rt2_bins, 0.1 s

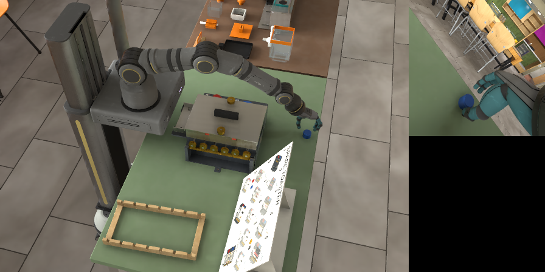R 683 116 49, 0 0 -100, 98 18 0, 46, tips 13 10 104, 18 69 106, 3 68 105. Base. Camera 666 -1151 1458, -19 61 -77, 96 27 -3

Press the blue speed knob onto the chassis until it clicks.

0 129 127 125 128 128 128 110 128 128 128 128 128 128 128 128 128 128 128 128
